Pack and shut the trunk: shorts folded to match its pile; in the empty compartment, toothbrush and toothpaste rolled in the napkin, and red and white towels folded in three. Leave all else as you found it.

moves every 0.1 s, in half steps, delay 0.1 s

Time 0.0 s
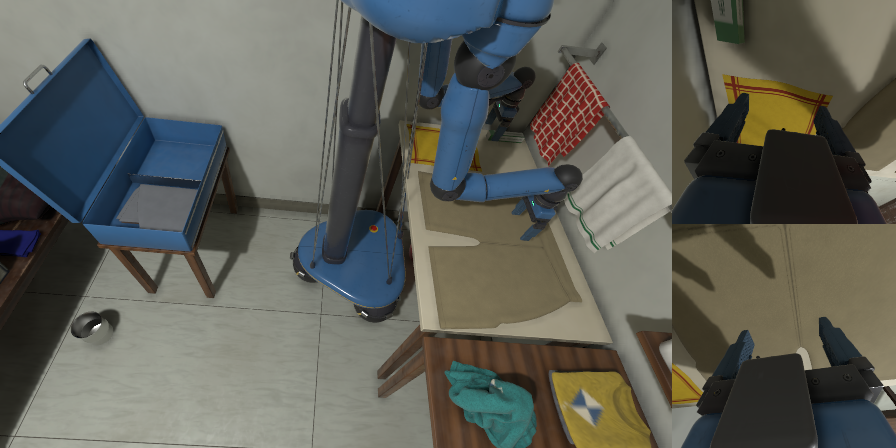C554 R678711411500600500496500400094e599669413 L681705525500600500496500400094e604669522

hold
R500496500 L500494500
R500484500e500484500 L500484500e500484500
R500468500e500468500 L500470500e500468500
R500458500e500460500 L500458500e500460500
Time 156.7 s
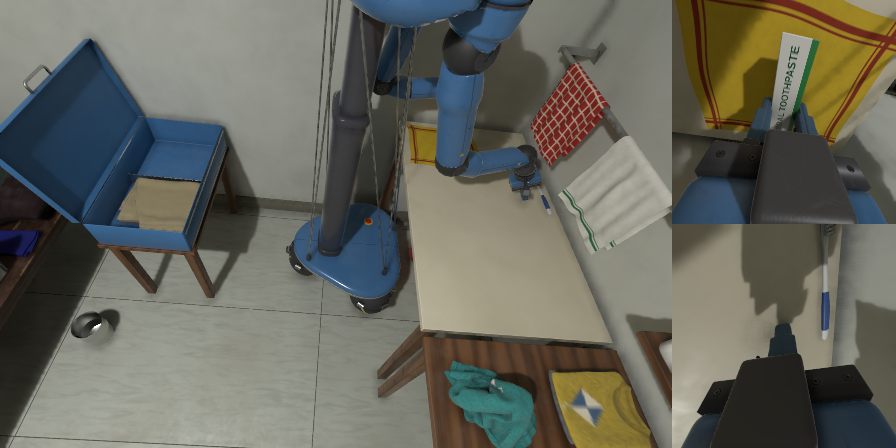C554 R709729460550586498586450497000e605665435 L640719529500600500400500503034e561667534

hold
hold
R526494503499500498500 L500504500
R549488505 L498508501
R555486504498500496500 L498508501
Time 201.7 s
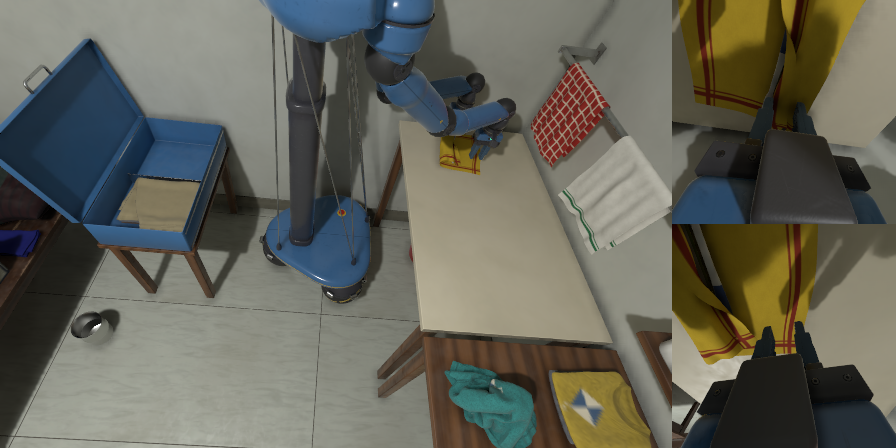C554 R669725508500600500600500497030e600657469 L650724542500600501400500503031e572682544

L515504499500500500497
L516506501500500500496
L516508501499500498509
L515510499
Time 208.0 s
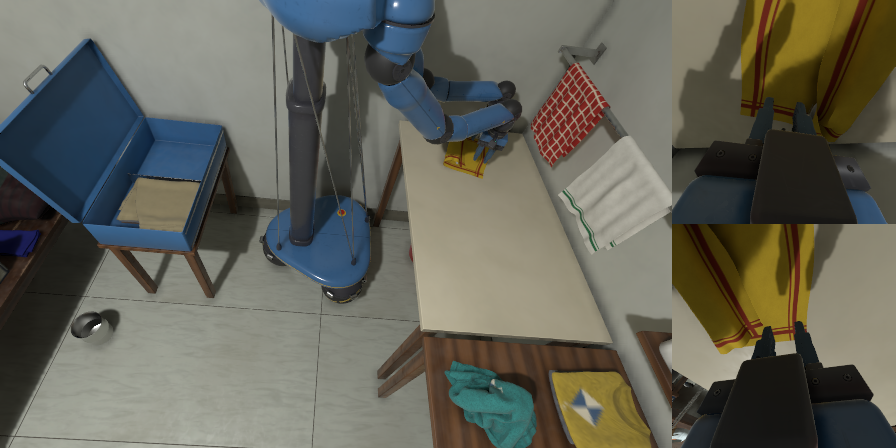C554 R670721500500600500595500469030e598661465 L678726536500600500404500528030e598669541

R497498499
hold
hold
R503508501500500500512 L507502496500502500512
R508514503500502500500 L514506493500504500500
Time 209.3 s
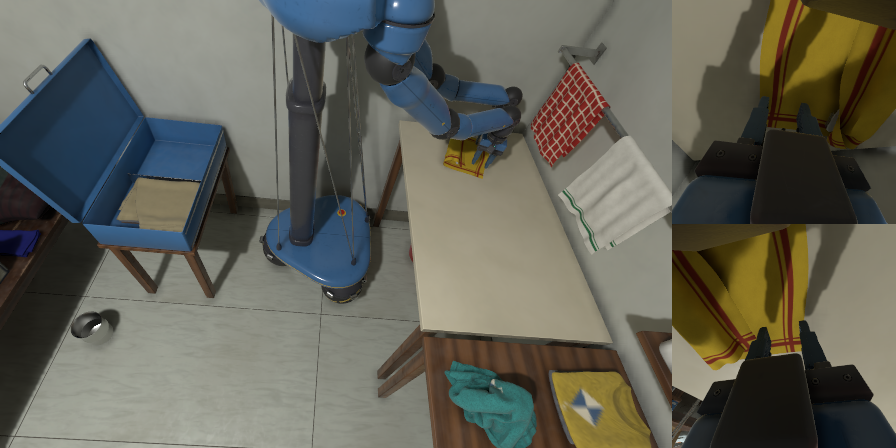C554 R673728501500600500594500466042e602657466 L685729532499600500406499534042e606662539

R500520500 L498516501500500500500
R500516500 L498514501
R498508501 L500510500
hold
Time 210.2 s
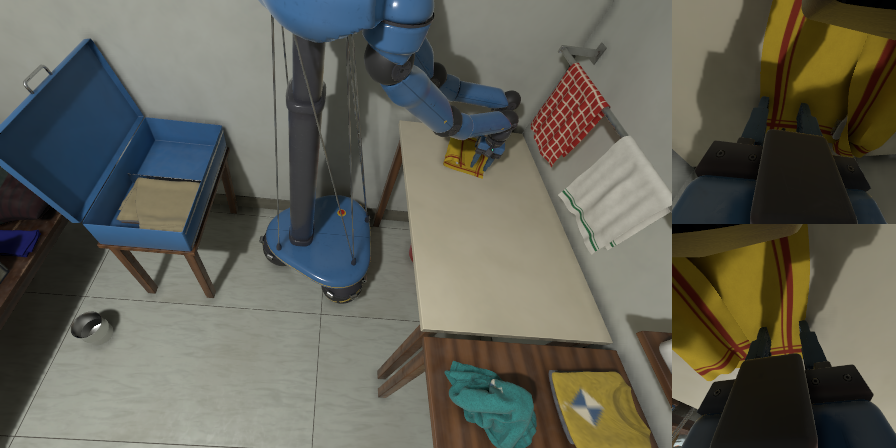C554 R673732501500600500594500466042e603655467 L686732532501600500406501534042e607661539

R497506499501500502497
hold
R497506499500500500497 L498504501501500502497
hold
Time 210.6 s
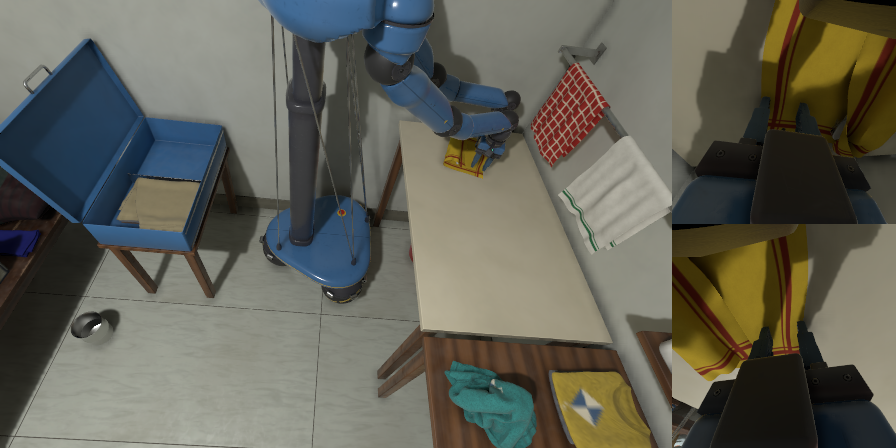C554 R673732501500600500594500466034e603655467 L686732532500600500406500534036e607661539

R497506499499500503497 L498504501500500500497
hold
R497506499500500500497 L498504501500500500497
hold
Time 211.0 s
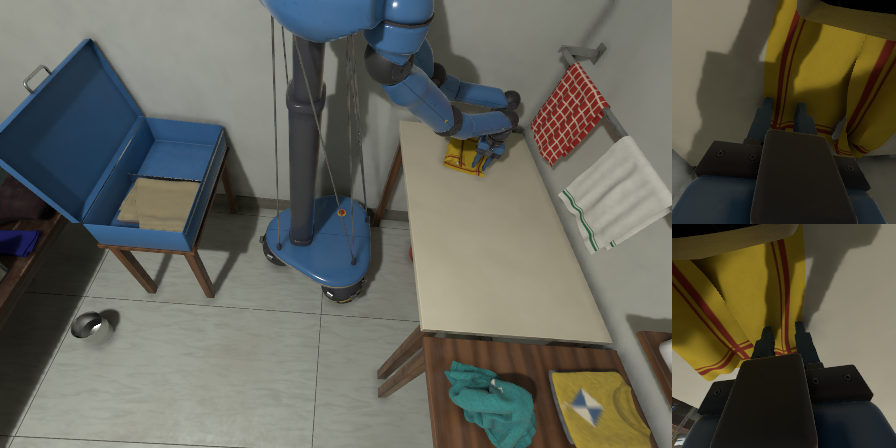C554 R673732501500600500594500466029e603655467 L686732532501600500406501534030e607661539

R497506499501500502497 L500504500501500502497
hold
R499506498500500500497 L500504500500500500497
hold
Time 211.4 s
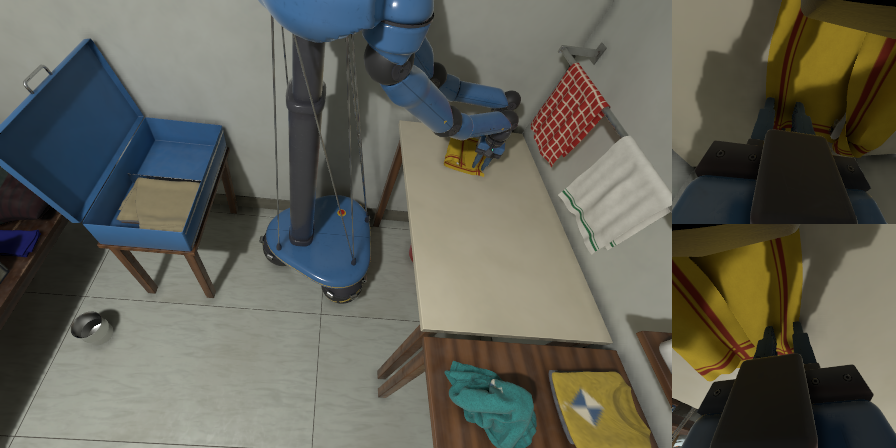C554 R673732501500600500594500466023e603655467 L686732532500600500406500534025e607661539

R497506499498500501497 L498504501498500501497
hold
R498506501501500502497 L498504501501500502497
hold
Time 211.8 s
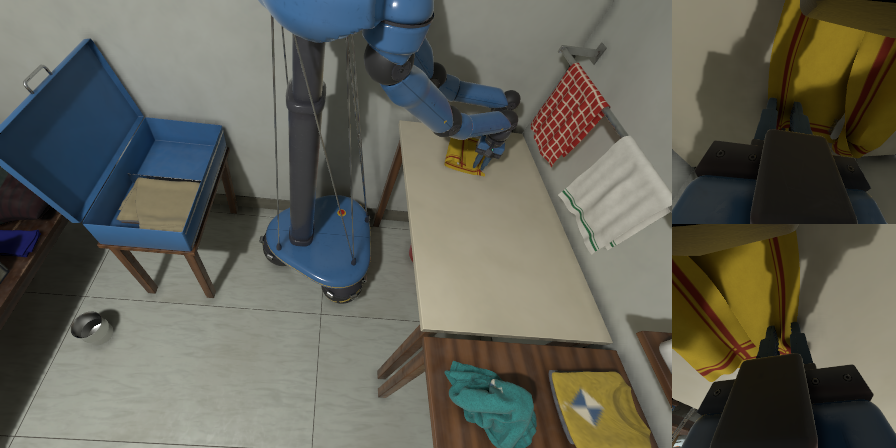C554 R673732501500600500594500466018e603655467 L686732532500600499406500534019e607661539

R499506498500500500497 L500504500500500500497
hold
R497506499499500503497 L498504501501500502497
hold
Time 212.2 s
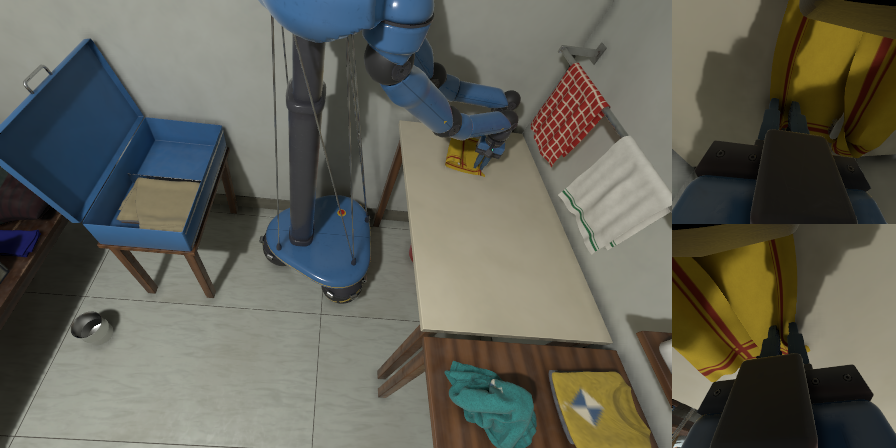C554 R673732501501600500594499466015e603655467 L686732532501600500406501534016e607661539

R499506498500500500497 L500504500500500500497
hold
R497506499500500500497 L498504501500500500497
hold
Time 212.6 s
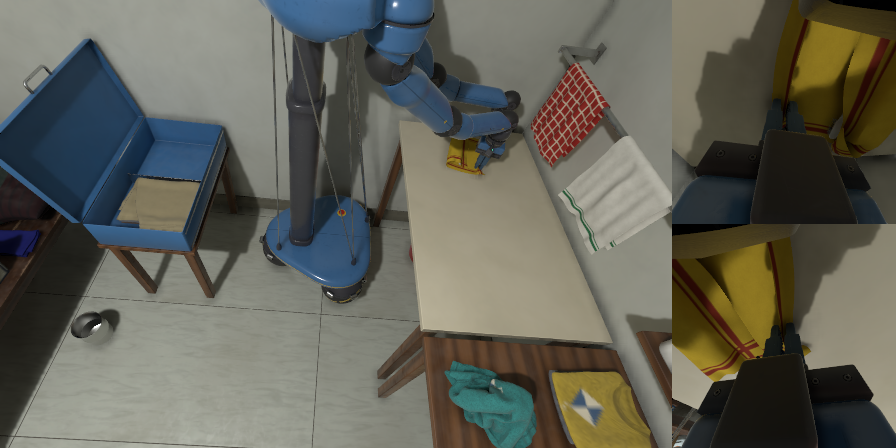C554 R673732501501600500594500466004e603655467 L686732532501600500406501534005e607661539

L498504501501500502497
R499506498501500502497
hold
R497506499
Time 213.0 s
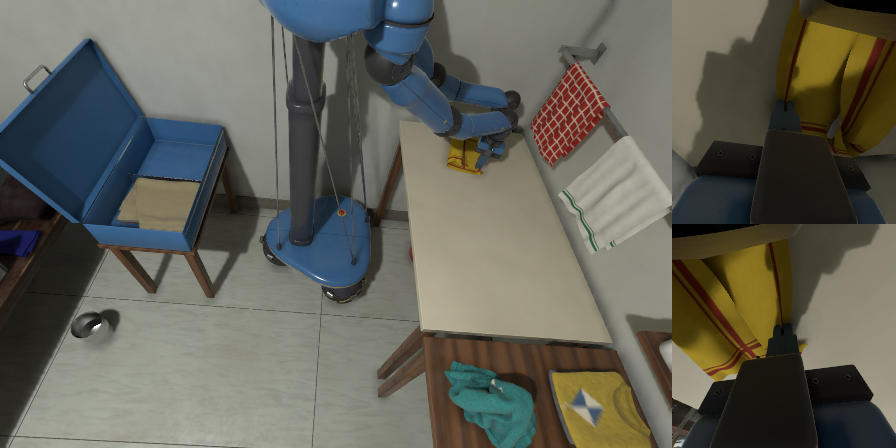C554 R673732501500600501594500466002e603655467 L686732532500600500406500534002e607661539

R497506499498500501506
L496504502500500500506
R496504500
hold
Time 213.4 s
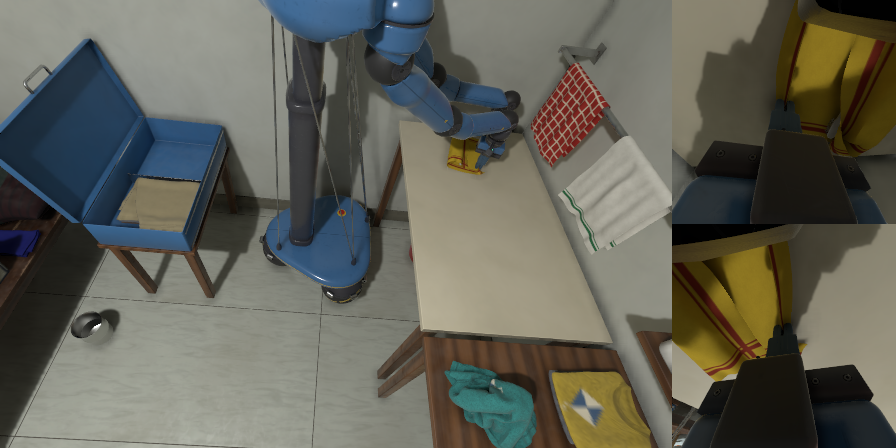C554 R673732501500600500594500466002e603655467 L686732532501600500406501534002e607662539

R496504500 L496502502
hold
R496504500 L496504502
hold
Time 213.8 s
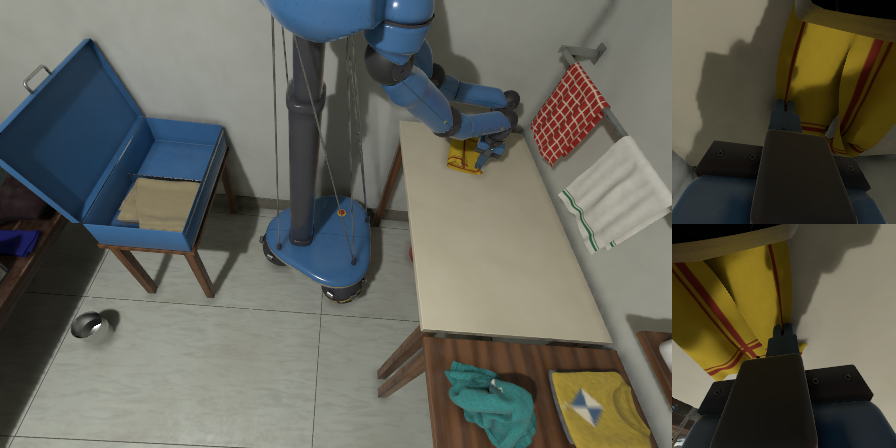C554 R673732501500600500594500466002e603656467 L685732532501600500406500534002e606662539

R496504500
R496504500 L496502502
R496504500
R496504500
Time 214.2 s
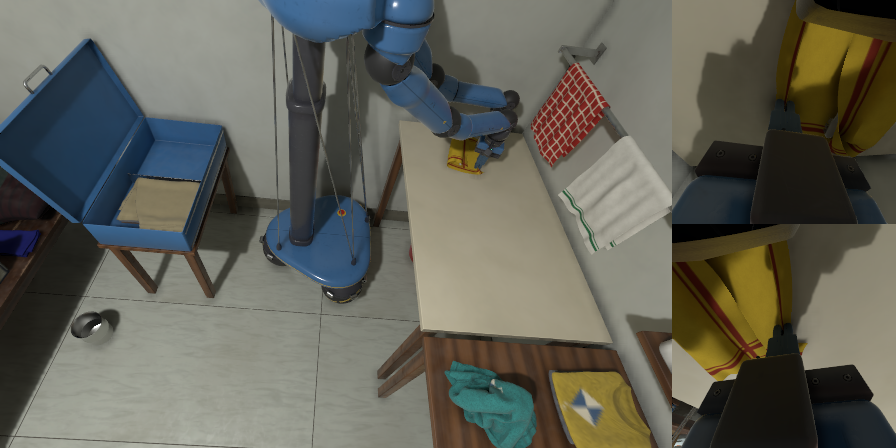C554 R673732501500600500594500466002e602656467 L685732532501600500406500534002e606663540

R496504500 L496502502
R496504500
R494504501
L497502499
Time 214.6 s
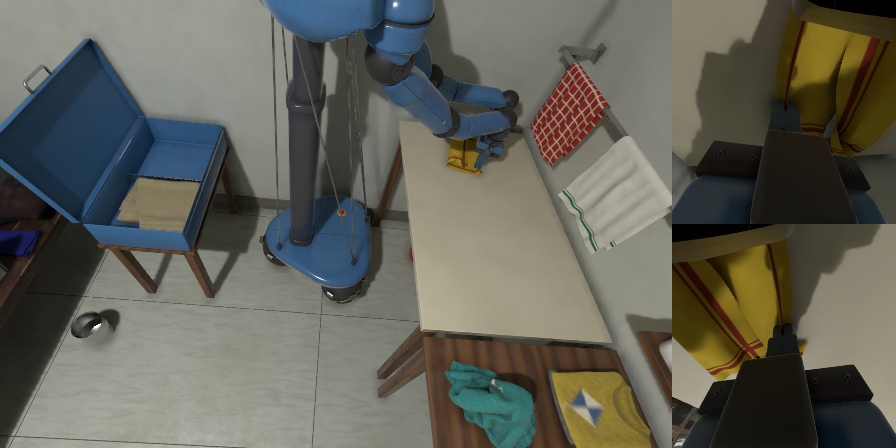C554 R672732501500600500594500466002e602656467 L684732533501600500406500534002e605663540

L496502500
R496504500
hold
hold
